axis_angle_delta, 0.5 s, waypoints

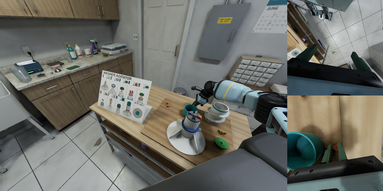R 526 -561 36, 20 21 -96, 74 -67 1, 18. L 227 286 424, 0 0 -100, 0 100 0, 110. Base. Head -17 37. Camera 113 -26 564, 76 -24 -60, -30 -96 0

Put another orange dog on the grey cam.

right position: 0.0 0.0 6.0; rotation: -0.97 -0.10 0.22 0.3; gripper: 0.8
left position: 0.0 0.1 0.1; rotation: 0.86 -0.51 -0.05 0.2
base: 0.0 0.0 0.0
